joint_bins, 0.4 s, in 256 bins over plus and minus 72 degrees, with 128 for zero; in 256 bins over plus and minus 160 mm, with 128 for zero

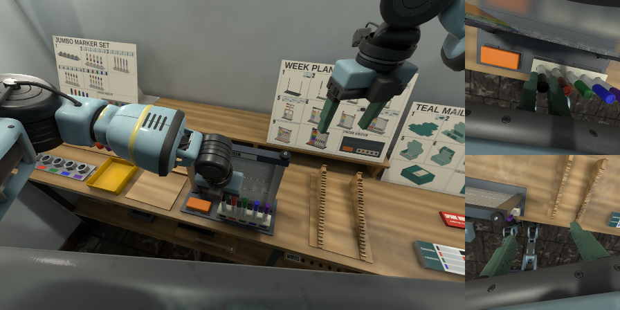R joints 121 42 -91 104 107 -99 51, 431 -200 381, 0 -1 -100, 21 -98 0, 80. L joints 103 22 -111 112 74 -69 83, 395 52 135, 16 -3 -99, -20 -98 0, 16. Torso joints 503. Base. Head 4 48. Camera 111 5 627, 67 5 -74, 7 -100 0

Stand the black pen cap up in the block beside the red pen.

128 128 128 128 128 128 128 185 127 128 127 127 127 129 128 0 128 128 128 128 128 128
